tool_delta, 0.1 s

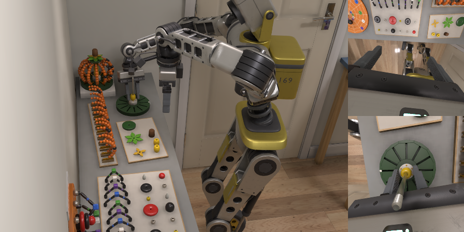R -128 1109 1621, 11 94 -32, -93 -2 -38, 33. L 13 753 1106, 0 100 0, -2 0 100, 110. Base. Camera 1160, 3 60 80, 100 -5 0

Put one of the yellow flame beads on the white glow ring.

R500500499500500500505 L500500500 B500500500
